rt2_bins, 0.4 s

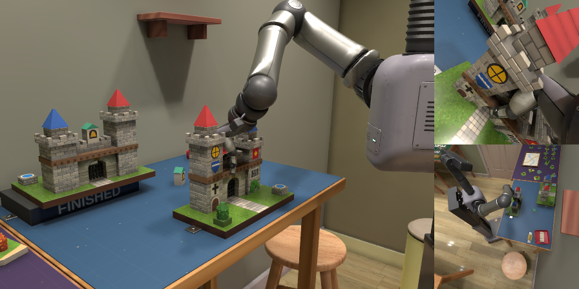R 436 -59 100, -2 -2 -100, 87 -50 -1, 50, tips 12 6 105, 17 69 105, 3 68 105, -11 67 102. Base. Camera 344 741 352, 12 -96 -24, -99 -12 0

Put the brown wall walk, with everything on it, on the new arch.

0 128 128 126 129 127 128 143 129 121 131 128 132 129 128 130 128 127 130 128 128 128 128
